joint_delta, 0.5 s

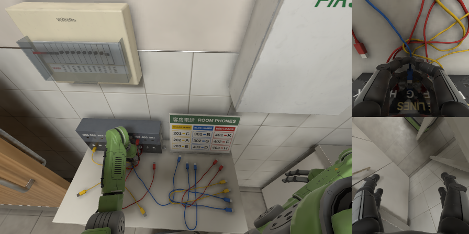R joints 66 -13 58 71 114 155 8, 242 -561 981, 0 0 -100, 77 64 0, 126, tips 18 -74 147, 18 74 147, -18 74 147, -18 -74 147. L joints -1 2 19 85 139 122 40, 517 185 880, 13 -2 -99, 16 99 0, 0, tips 18 4 145, 18 -5 146, -18 -13 146, -18 11 146. Torso joints 806. Base. Camera 110 -10 1651, 66 -7 -75, -11 -99 0

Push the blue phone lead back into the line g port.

R499501499499500500501500 L499504493507524463520501t500473481i500539469m500543470r500458470 B500500500
